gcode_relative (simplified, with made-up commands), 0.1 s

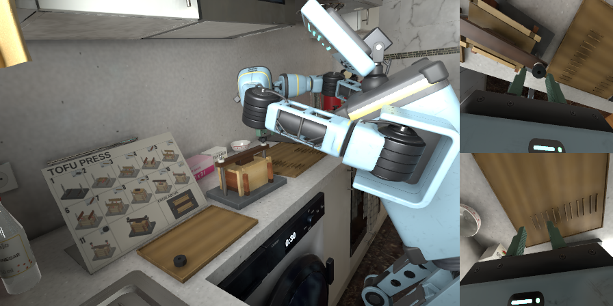R 574 -312 148, 1 0 -100, -95 31 -1, 42. L 502 -66 211, 0 -1 -100, -5 -100 1, 40. Base. Camera 70 908 459, 49 -82 -29, -87 -48 -11

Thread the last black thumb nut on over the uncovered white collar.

T2 G91 G1 X1.1 Y26.3 Z-2.5 A-0.1 B0.0 C2.8 S47.0
